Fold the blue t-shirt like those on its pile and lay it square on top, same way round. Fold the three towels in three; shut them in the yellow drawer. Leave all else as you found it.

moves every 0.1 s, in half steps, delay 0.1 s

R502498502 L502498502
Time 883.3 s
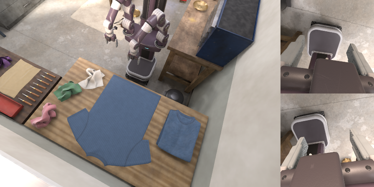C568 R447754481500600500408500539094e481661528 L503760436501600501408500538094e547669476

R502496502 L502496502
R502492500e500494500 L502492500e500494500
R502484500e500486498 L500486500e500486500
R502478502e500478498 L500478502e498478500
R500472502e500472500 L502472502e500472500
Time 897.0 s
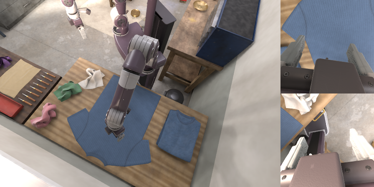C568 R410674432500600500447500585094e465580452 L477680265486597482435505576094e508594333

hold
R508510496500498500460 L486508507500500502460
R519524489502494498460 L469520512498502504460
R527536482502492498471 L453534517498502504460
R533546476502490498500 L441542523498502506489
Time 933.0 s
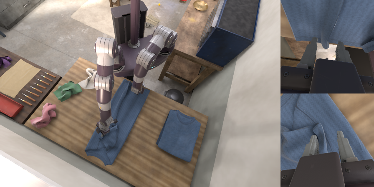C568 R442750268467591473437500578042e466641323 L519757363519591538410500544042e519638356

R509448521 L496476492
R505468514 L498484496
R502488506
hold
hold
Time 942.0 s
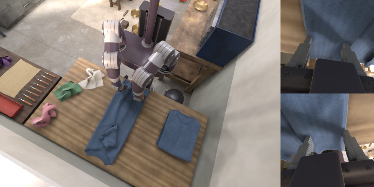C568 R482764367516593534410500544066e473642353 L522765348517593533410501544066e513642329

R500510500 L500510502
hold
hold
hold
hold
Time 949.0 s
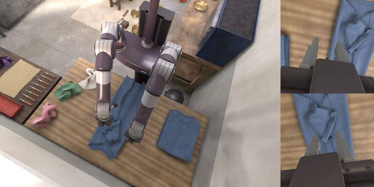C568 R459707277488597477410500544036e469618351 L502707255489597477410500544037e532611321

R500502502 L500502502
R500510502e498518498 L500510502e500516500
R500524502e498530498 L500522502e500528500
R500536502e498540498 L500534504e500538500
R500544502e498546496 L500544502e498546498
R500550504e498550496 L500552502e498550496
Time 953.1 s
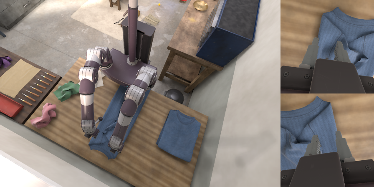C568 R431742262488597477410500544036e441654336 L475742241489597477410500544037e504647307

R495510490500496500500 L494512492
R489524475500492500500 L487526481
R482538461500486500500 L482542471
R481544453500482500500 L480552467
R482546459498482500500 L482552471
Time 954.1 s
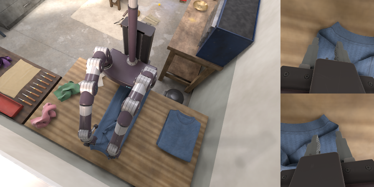C568 R426760249494597475403500524036e437677326 L469762231489597477410500543037e499667296

R500524502 L500522502
R500514504 L500512502
R500506504 L500504502
hold
L500502502
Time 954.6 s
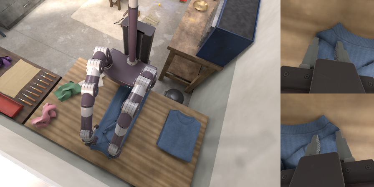C568 R426765249494597475403500524036e437680326 L469767231489597477410500543037e499670296

hold
hold
R504502502500500500492 L498500504500500500492
R506502500 L494500506
L494500506500502500495
R502502502500500500496
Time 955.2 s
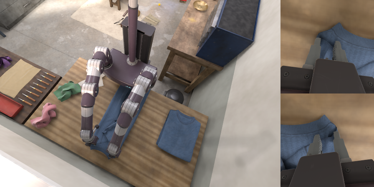C568 R427765249493597475403500524028e437680326 L468767232489597477410500543024e498670296

hold
hold
hold
hold
R504502502500500498492 L496500504500500500492
R508502502 L494500506
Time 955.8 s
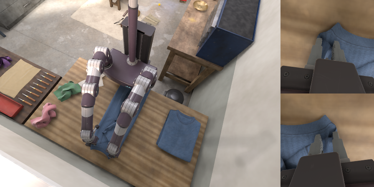C568 R427765249494597475403500524017e437680326 L468767232489597477410500544024e498670296

R506502502500500500496 L496500506500500500497
L498500504
hold
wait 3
R506502502500500500494 L496500504500500500494
R510502501 L492500506
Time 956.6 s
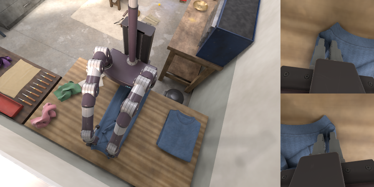C568 R428765249494597475403500524014e438680326 L467767232489597477410500544013e498670296

R508502500500500500497 L494500506500500500497
hold
R502504502500500500497
hold
L500500502500500500497
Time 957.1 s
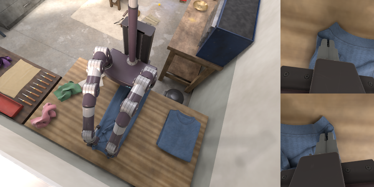C568 R429765248493597475403500524005e438680326 L466767233489597477410500544002e497670296

hold
R502502504
R502496504498498500500 L500494502498500502500
R502488506494494500500 L502486504494500504500
R504478508490490501500 L504474508492500506500
R503468510488488501500 L503466510490500505500
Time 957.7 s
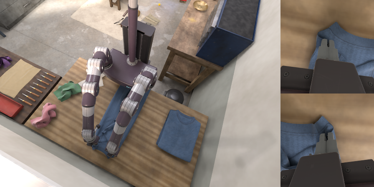C568 R430763249494595470402500520005e438675327 L466764233487595473410500544002e498666298

R503464512488486501500 L503464512488500505500
R501466510488486503500 L503466510488500505500
R502472508490490501500 L504474508492500506500
R502480506492494502500 L502480506494500504500
hold
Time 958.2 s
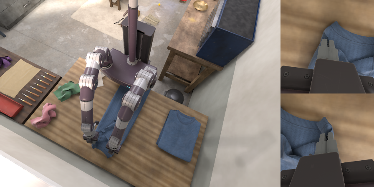C568 R431755251496591460400500510005e438665332 L467757235482591464410500544002e500657303

R500496502500498500500
L500498502
hold
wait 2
R502496502
L500496502
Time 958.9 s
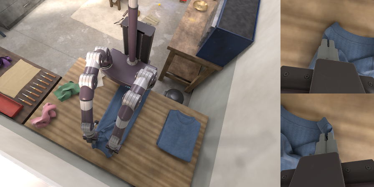C568 R431755251496592460400500509005e438664332 L467756235482591464410500544002e500657303

hold
hold
hold
R500506500504500500500 L502506500504500498500
R498518498508500498500 L502516496508500496500
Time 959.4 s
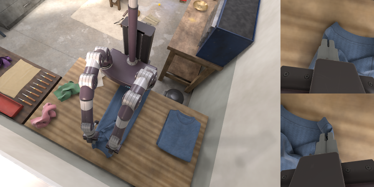C568 R431755251496592461400500509005e438665331 L467757235483592465410500544002e500658303

R496530494514500499500 L502528492512500495500
R494536492516500499500 L503534490514500493500
R496532494514500499500 L503530490512500493500
R496522498510500499500 L500520494508500494500
L500508500
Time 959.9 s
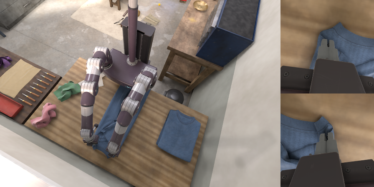C568 R430763248497596474400500510005e437678326 L468765232488596476410500544002e499667297

R500500502
L500498502500500500500
R500500502 L500498502
hold
hold
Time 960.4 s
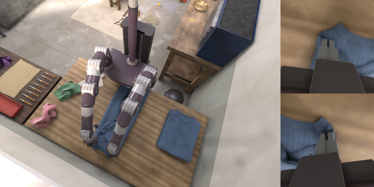C568 R430764248497596474400500510005e437679326 L468765232489596476410500544002e498668297

hold
L506498498500500500540
L514498495500500500540
L514498495500500500540
L512498497500500500519
hold
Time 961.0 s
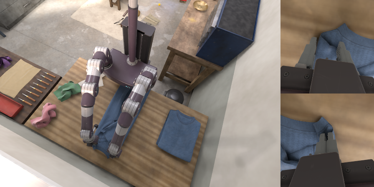C568 R430764248497596474400500510005e437679326 L470765231488597477410500544055e500668296

L504496502
L502490504
L502486504
L500490504
hold
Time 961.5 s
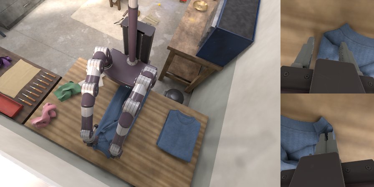C568 R430764248497596474400500510005e437679326 L471763231488597476410500544055e501666296

hold
hold
L498504504502502502500
L494510506504502506500
L490514505504502508500
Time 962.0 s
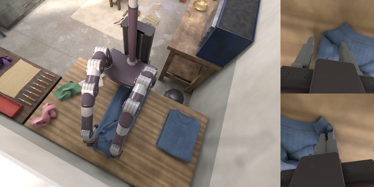C568 R430764248497596474400500510005e437679326 L471765232486597478410497544055e501668296

L492514506504502508500
L496508504
hold
hold
L500500502
L500502502
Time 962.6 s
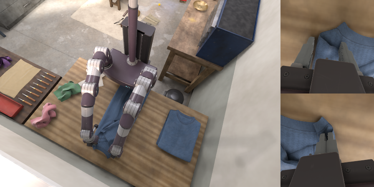C568 R430764248497596474400500510005e437679326 L469767232483596480411493545055e501670295

L500502502
hold
hold
L496500506500500500492
L492500508
L494500506500500500492
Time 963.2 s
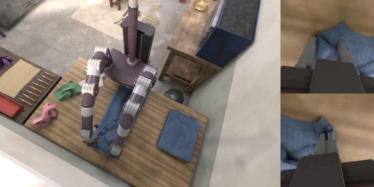C568 R430764248497596474400500510005e437679326 L469767232482596480411493545047e501670295

hold
hold
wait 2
L494500504500500500492
L492500506
L494502506498500500493
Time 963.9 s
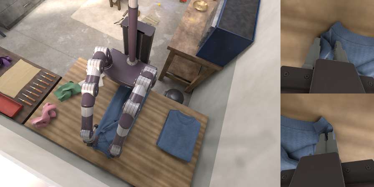C568 R430764248497596474400500510005e437679326 L468767233482596480411493545031e500670295

hold
hold
hold
L496502506502502498492
L494502508
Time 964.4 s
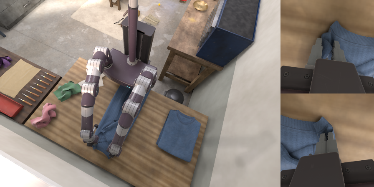C568 R430764248497596474400500510005e437679326 L467767233482596480411493545016e500670296

L496502504500500500496
L498502504
hold
hold
hold
L496502504500500500495
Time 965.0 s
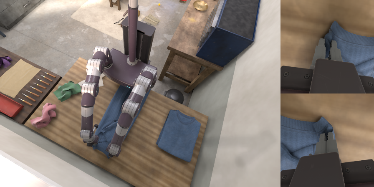C568 R430764248497596474400500510005e437679326 L466767234482596480411493545012e499670296

L492502506
L494502506500500500497
hold
hold
hold
R500490504496500500500 L502492504494500500497
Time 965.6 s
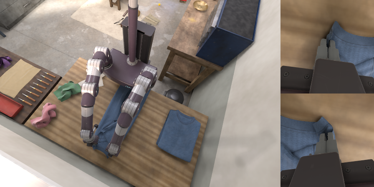C568 R430764248497596474400500510005e437679326 L465767234482596480411493545005e499670296

R500480508492500502500 L504478506490498499500
R501468512488498501500 L507462510486498499500
R505460516484498501500 L509450515482498499500
R505456518480500501500 L509446515480498501500
R505452518478500503500 L507448514478500507500
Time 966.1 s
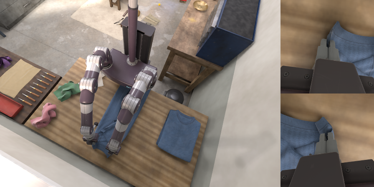C568 R430757251497593463400500509005e438665332 L467759236482593468410498544005e500657303

R507450518476498503500 L507450516475500511500
R509448519472498502500 L511448519473500510500
R511450523470498502500 L511452523473500512500
R511454525470498502500 L511456525473500514500
R511460525470498502500 L511460523473500514500
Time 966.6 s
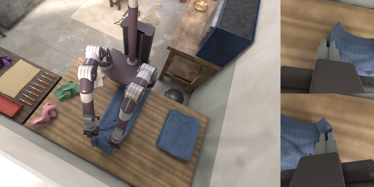C568 R433744256495580440400500508005e440650343 L469745241473580446410500544005e505645314

R513464525472498502500 L511464523473500512500
R511472521476498503500 L511474521477500511500
R507482516482498501500 L509482517484500507500
R504490508 L503490510
R500496502498500500500
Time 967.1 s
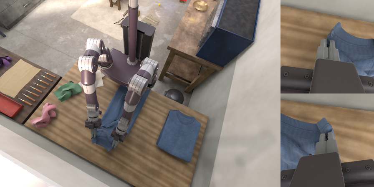C568 R435737261495564424400500506005e441646349 L472738246466564431410500545005e508642319

R500498500
hold
L502498502
hold
hold
hold
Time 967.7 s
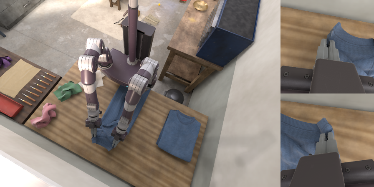C568 R435736261495564424400500507005e441646349 L472738246466564432410500544005e508642319

B498500500
B491500500
B482500500
B474499500
B466499500
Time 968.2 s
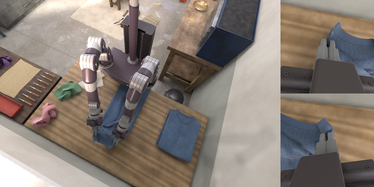C568 R438737267495564424400500507005e444646356 L475738252466565432410500545005e511642326

B458499500
B452499500
B446499500
B440499500
B436498500
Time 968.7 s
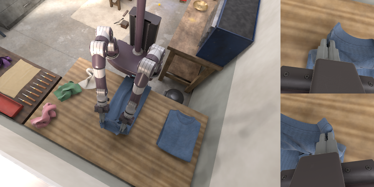C568 R449737293495564424400500506005e455646381 L486738278466565432410500545005e523642351

B434498501
B432499501
B432499500
B432498500
B433498500
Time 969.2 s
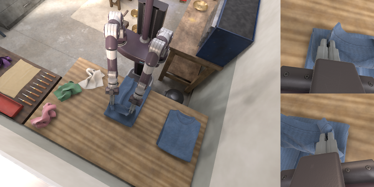C568 R465737327495564424400500506005e471646415 L502738312466565432410500544005e538642385

B437499500
B440499500
B444499500
R500498502 B451499500
B457499500
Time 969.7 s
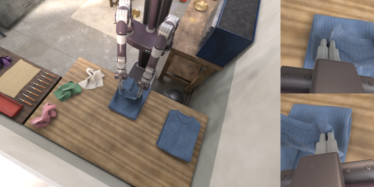C568 R479736357495564423400500506005e484646444 L515738342466564431410500544005e551642414

B465499500
B472499500
B481499500
B489500500
hold
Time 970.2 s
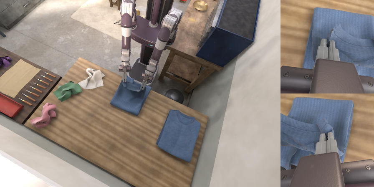C568 R484736369495564423400500506005e490646457 L521738354466564431410500544005e557642427

hold
hold
hold
hold
hold
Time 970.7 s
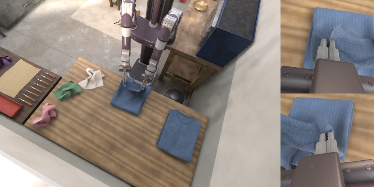C568 R484736369495564424400500506005e490646457 L521738354466565432410500544005e557642427

hold
hold
R502500504494500500500 L502500504494500502500
R505500510486498501500 L506500508488500505500
R509502517480498503500 L509502513481500509500
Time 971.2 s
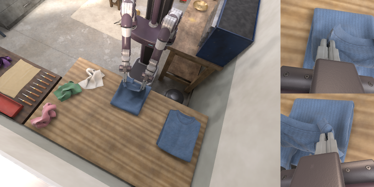C568 R484737370495560420400500506005e490647457 L521738354465561429410500544005e557643427

R511504517474498502500 L513504517475498513500
R511506517470498500500 L513506517473498512500
R511506517470498500500 L513508515473500512500
R511508519470498502500 L515508515473500512500
R513510519470498502500 L515510517473498512500
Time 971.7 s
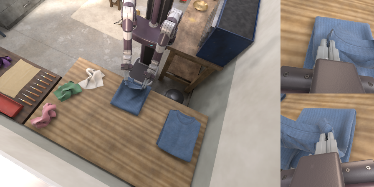C568 R487739374496538407400500504005e491654456 L525740358460538417410500544005e557652424

R513510517470498500500 L515512517471498514500
R513510517470498500500 L515512515471498514500
R513512519470496502500 L515512515473498512500
R511514519470496502500 L515514517473498512500
R511516519470498500500 L513516519473498512500
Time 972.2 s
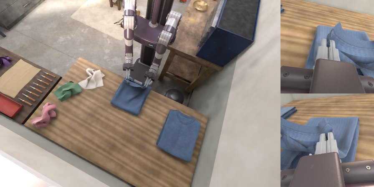C568 R491742378498511401400500502004e492670451 L529744362458511410409500542005e556669419

R511516521470498500500 L511516521473500512500
R511518523470498500500 L511518523471500512500
R509520523470496500500 L511520523471500512500
R507520520470496500500 L509520521473500512500
R507520520470498500500 L509518519473500512500
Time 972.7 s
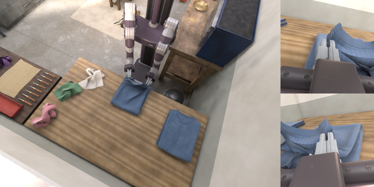C568 R493748383500483401400500500004e493690449 L532749367459483411409500542005e555691418

R507518518470498500500 L507516518473500512500
R507514514472498500500 L507514516473500512500
R505512514472500500500 L505512514475498511500
R503510514472500500500 L505510512475498511500
R503508510478498499500 L504506508479500509500
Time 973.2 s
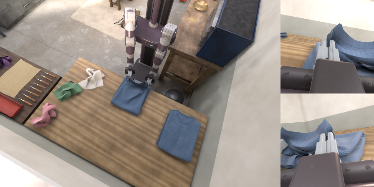C568 R495752387501457410400500499004e494710450 L533754371463456418409500541005e559712426

R502506506484498499500 L502504506488500505500
Re498526530 L502500506494500504500e511522523
R500498504498500500500 L500498504
hold
hold
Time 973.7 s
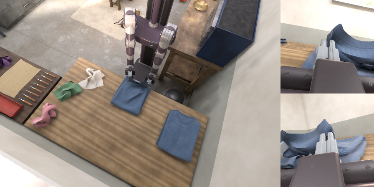C568 R495753388501450413400500499004e494716455 L534754372464450421409500542005e561717431

hold
hold
R500498502
R496498504500500500540 L504498500500500500540
R490500507502502500540 L512500497502498498540
R485500509502504500539e491498510 L516500495502496498540
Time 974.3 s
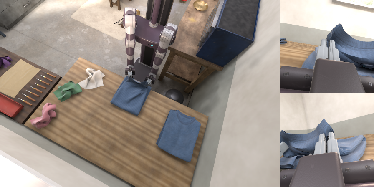C568 R494753388501450413400500499038e494716455 L534754371464450421409500542020e561716431

R485500509502504500500e491500514 L516500497502496498525
R485502509e493500514 L514502497502496500500
R489504509504502500500 L510502497502496500500
R493504512506502500500 L510502501506496496500
R499504514512502499500 L512504507512496495500
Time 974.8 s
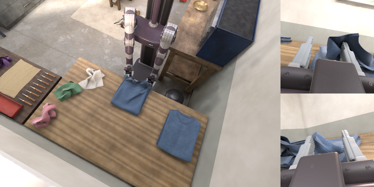C568 R491754390499453412400500502062e492715457 L538755370466453418408500538060e563715430

R503506520516500499500 L513506515514496495500
R508506529518498499500 L517508523516498493500
R510506531520498499500 L516508527518498493500
R512504529520496501500 L514506527520498493500
R512504529520496501500 L512504527518500493500
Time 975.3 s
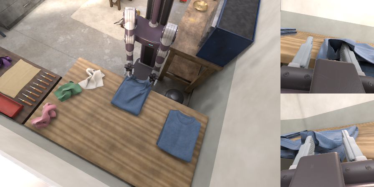C568 R493756396499469405400500501062e493705459 L542758375466469411407500536060e563706428

R514502531520496499500 L514502529518500493500
R514500531518496499500 L514500531518498493500
R516500529518496501500 L514500533516498493500
R513498523514498501500 L510500527512500495500
R505498512506498500500e503486480 L505498512e502494498
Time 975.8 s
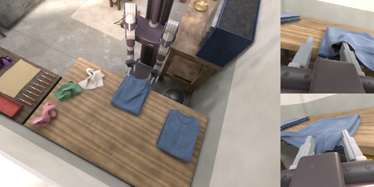C568 R497757404503488401400500497062e496696462 L546759383465488407406500535060e563698426

hold
R500500500500500500500 L500498500500500500500
hold
hold
hold
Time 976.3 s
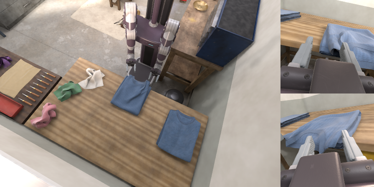C568 R497757405503490401400500497062e496695459 L547759384465490407406500535060e563698426

hold
hold
R502500506502500508533 L500500506500500492533
R505502512505502516500 L501502510499498484500
R511506519507502522500 L503504514499496476500
R513510523508502529500 L503506518500496470500
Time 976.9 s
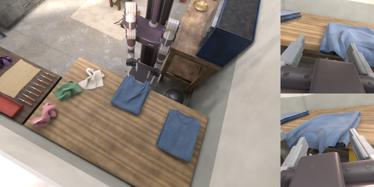C568 R498758407503493400400492498094e497694459 L547759385465493407406508534093e562697426

R513508523510504533500 L503506518500496466500
R509508519510504533500 L501506514498496466500
R507508512510502533500 L499506512498498466500
R504506508508502533500 L500504508498498466500
R502504506506500532500e508496502 L498504506494498468500e474506470
